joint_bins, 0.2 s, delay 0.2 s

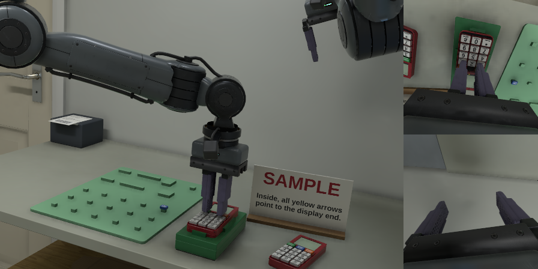R joints 30 8 -24 93 -13 -108 22, 595 -187 364, 30 -30 -91, -11 93 -34, 94. L joints 2 2 -51 82 -17 -81 67, 275 -48 68, 0 0 -100, 1 100 0, 19. Torso joints 785. Base. Camera -502 -337 406, 90 38 -24, 40 -91 8

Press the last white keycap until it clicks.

128 128 128 128 128 128 128 255 128 128 128 127 128 130 128 51 128 128 128 128
